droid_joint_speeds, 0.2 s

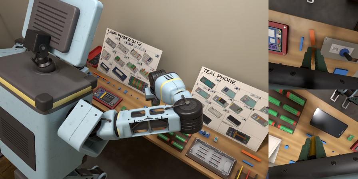R joints 132 57 -124 118 92 -70 -164, 427 -289 138, 1 0 -100, -65 76 0, 13. L joints 81 52 -79 123 68 -89 -111, 385 222 57, 0 0 -100, 0 100 0, 10. Torso joints 454. Base. Camera -218 -632 1075, 54 40 -75, 59 -81 -1

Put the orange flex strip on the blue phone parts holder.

[0.01, 0.01, 0.00, 0.01, 0.00, -0.01, 0.01, 1.00, -0.08, -0.17, -0.13, 0.06, -0.18, 0.02, 0.25, 0.93, -0.002, 0.000, 0.000, 0.00]
